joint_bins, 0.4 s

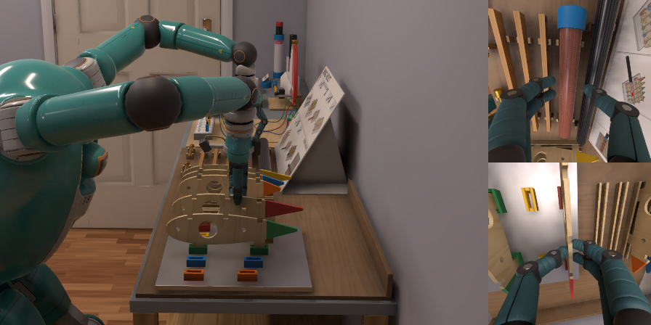R joints 125 65 -89 107 108 -75 -24, 490 -111 102, -1 13 -99, 1 99 13, 2, tips 0 -9 145, 12 10 146, -12 10 147. L joints 132 96 -109 97 -74 78 24, 507 422 95, 3 0 -100, 100 1 3, 42, tips 0 30 146, 12 -29 147, -12 -29 147. Torso joints 377. Base. Camera 504 -1585 628, 0 96 -29, 100 0 1

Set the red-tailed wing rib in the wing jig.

128 128 128 128 128 128 128 31 128 122 128 128 132 128 128 132 128 128 128 128 128 128 128 128 86 128 128 128 128 128 128 128 128 128 128 128 128 128
